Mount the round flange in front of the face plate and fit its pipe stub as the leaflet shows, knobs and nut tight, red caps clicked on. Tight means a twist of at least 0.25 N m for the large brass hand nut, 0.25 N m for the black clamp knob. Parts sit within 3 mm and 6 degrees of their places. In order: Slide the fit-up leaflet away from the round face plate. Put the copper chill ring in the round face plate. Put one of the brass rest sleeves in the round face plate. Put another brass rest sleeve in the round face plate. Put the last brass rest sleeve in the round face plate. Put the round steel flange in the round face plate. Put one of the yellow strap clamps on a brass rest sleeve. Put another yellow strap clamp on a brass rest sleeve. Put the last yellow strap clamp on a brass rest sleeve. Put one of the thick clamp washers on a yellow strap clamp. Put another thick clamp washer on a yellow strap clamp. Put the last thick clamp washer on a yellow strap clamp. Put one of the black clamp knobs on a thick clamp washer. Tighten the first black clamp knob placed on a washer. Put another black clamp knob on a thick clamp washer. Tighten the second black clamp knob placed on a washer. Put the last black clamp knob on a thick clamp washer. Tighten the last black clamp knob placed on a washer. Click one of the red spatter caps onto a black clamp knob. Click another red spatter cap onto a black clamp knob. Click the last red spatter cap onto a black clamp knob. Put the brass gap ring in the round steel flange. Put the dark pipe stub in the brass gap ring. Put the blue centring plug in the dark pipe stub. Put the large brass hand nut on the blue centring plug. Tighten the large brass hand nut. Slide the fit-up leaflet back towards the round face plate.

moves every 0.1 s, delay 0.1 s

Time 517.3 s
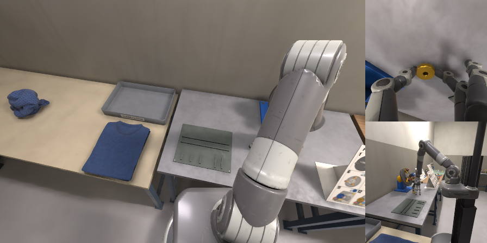C554 R618705363485597519420500440043t500465676i530598675m500530678r470601674e572560328 E500554

R506465494505487495500i500497501r500497501
R510463491508481492500e501471465
R512465489510475489500r500497501
R511469489511471487500r500497501
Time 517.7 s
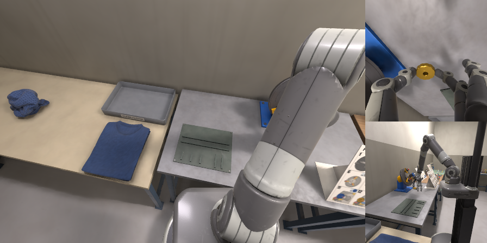C554 R622688360491596527441517421043t500465676i530595676m500531678r470597675e570546313 E500554

R510473490511470485500
R510476490510471484500
R509478490510471483500
R508480491509471482500
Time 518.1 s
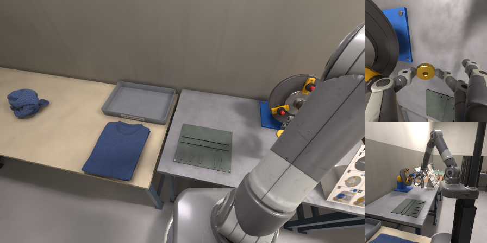C554 R627677356499592540488540409042t500465676i530595676m500531678r470595676e572538297 E500554

R508481493507473481500
R507483494507474481500
R506484494506475481500
R506484494505476481500
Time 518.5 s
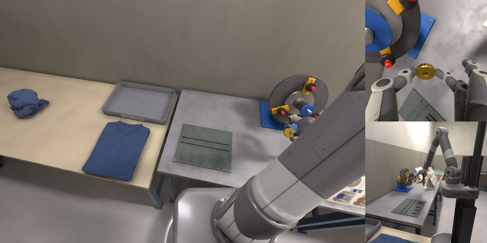C554 R630669354507586551537545419042t500465676i530595676m500531678r470595676e571534286 E500554

R506484496504477481500
R506484496504477480500
R506484497504478479500
R506483497503478478500
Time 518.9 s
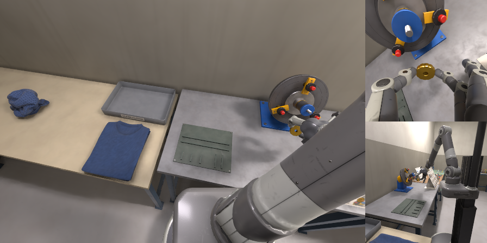C554 R633662352514579559574531441042t500465676i530595676m500531678r470595676e569531279 E500554

R506483498502478477500
R506482499502478476500
R506481500502479475500
R508478501501479473500
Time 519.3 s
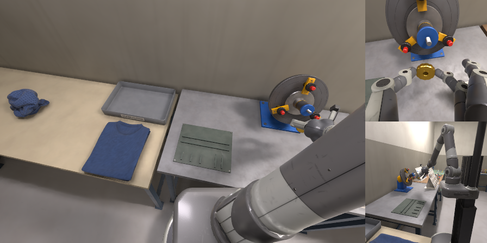C554 R636655352520572566594505467042t500465676i530595676m500531678r470595676e566530275 E500554

R507477502500479473500
R508479504500482476500
R508482506500486479500
R507487508499490484500
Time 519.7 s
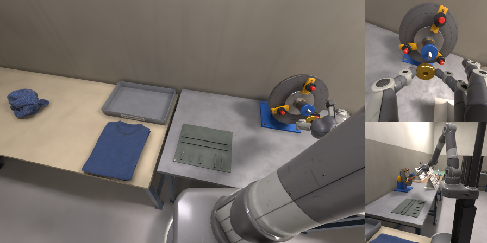C554 R640644354526562574593464497042t500465676i530595676m500531678r470595676e562528272 E500554

R504492510499493490500
R503498510500497495500
R502502508
R501502504
